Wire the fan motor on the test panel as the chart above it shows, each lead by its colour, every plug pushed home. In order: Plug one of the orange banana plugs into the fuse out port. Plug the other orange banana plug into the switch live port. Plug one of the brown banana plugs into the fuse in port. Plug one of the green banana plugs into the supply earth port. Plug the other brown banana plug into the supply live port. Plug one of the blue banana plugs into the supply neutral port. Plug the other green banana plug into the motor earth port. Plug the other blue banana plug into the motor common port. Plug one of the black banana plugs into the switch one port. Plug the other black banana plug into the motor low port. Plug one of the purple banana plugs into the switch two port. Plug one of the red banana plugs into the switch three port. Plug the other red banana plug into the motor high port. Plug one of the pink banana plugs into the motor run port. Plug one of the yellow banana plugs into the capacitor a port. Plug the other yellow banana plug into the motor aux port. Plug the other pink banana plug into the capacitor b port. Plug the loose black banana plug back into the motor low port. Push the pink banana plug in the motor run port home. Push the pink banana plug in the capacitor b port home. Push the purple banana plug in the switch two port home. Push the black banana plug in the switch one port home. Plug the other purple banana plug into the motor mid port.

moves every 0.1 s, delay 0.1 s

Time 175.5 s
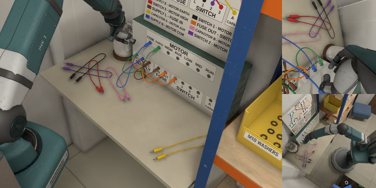C544 R486681509565575511443538573008t518531606i518564608m507543574e450570421

R445532501516520517500
R444533502517519518500
R444533502517518520500
R446534502515516520500
R450536502512512518500
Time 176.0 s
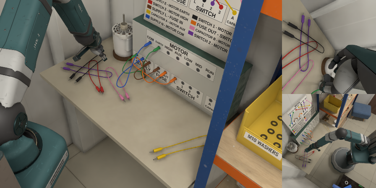C544 R455700509538591517468495595008t518531606i518564608m507543574e441576427

R455538502509507514500
R464536501505502508500
R473532501503498503500
R481525501501497501500
R486518501
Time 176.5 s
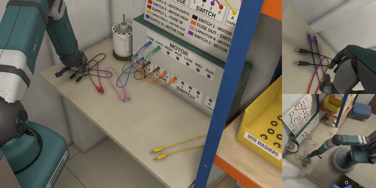C544 R440717510529593522471486595008t518531606i518564608m507543574e434590434

R492509500500499500500
hold
R499500500
hold
R499500500500499499500t500497500i500502500
R497500501500495496500
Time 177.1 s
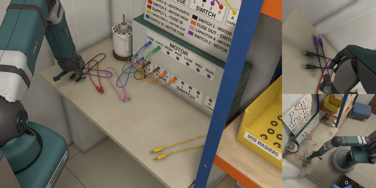C544 R439718510529593523470486594008t518531606i518564608m507543574e433592435

R493501503500491491500
R488503506500485486500
R484504507500480482500
R483504508500477479500
R482504509501476477500
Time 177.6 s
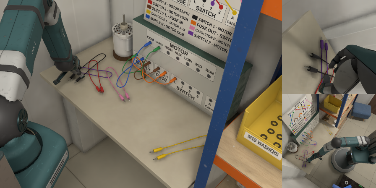C544 R434719512543585532446495584012t517528606i518566608m507543574e429594436

R481506508501477477500
R482508508502478479500
R487513506501485485500
R493519503501492492500
R497518501501497497500
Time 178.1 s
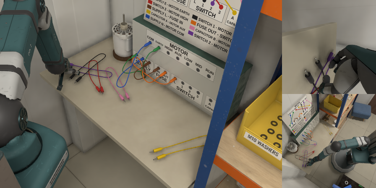C544 R427723517554567551422517561012t518528606i518566608m507543574e424602438

R498512500
R495506503500499500500
R492502507500499501500
R492502508503502504500
R492502507506505508500
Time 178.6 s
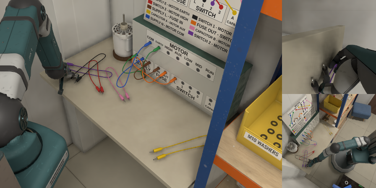C544 R424728519553566553421517559012t517528606i518566607m507543574e423606439

R494503505508505509500
R495503504507505508500
R497502502505503505500
hold
Ri499501501
